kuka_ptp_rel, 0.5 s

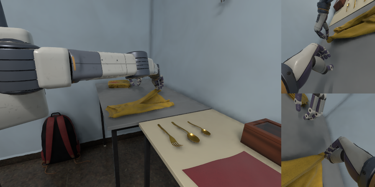R joints 87 3 -106 36 92 -22 -5, 825 4 861, 37 1 -93, 72 63 30, 0, tips 14 40 124, 20 52 126, 5 48 126, -13 47 121, -27 49 109. L joints 80 10 -32 10 82 -73 -87, 778 182 868, 19 -16 -97, -31 93 -21, 29, tips 15 -25 124, 21 -69 126, 4 -69 125, -13 -69 121, -27 -71 109. Torso joints 601. Camera 42 -628 1142, 66 68 -31, 72 -70 0

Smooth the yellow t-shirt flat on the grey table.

R: PTP_REL {A1 0.33, A2 0.10, A3 0.04, A4 0.31, A5 -0.48, A6 0.19, A7 0.69}
R: GRIP(0.4)
L: PTP_REL {A1 -0.05, A2 0.04, A3 0.00, A4 0.12, A5 0.00, A6 -0.02, A7 0.06}
L: GRIP(29.3)
